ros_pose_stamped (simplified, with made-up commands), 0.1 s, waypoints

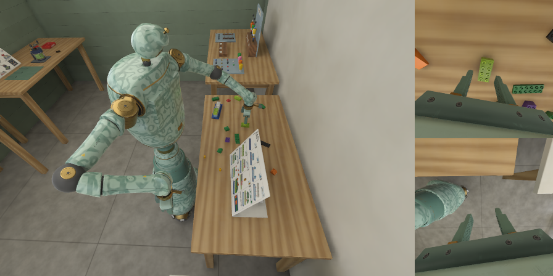R 283 -432 223, 0 -1 -100, 48 -88 1, 50. L 482 412 61, -1 -2 -100, 6 -100 2, 49. Base. Camera 585 -711 1087, -24 62 -74, 95 32 -3
right_pose: {position: {x: 0.2826, y: -0.4319, z: 0.2227}, orientation: {x: 0.969, y: 0.246, z: 0.001, w: 0.003}}
right_gripper: {position: 0.0500}
left_pose: {position: {x: 0.4819, y: 0.4121, z: 0.0605}, orientation: {x: 0.999, y: 0.032, z: -0.003, w: 0.008}}
left_gripper: {position: 0.0486}
base: {forward: 0.0000, left: 0.0000, turn_left: 0.000}

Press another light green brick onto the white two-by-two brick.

right_pose: {position: {x: 0.2817, y: -0.4312, z: 0.2234}, orientation: {x: 0.971, y: 0.241, z: 0.003, w: 0.004}}
left_pose: {position: {x: 0.4857, y: 0.4104, z: 0.0441}, orientation: {x: 0.998, y: 0.054, z: 0.004, w: 0.007}}
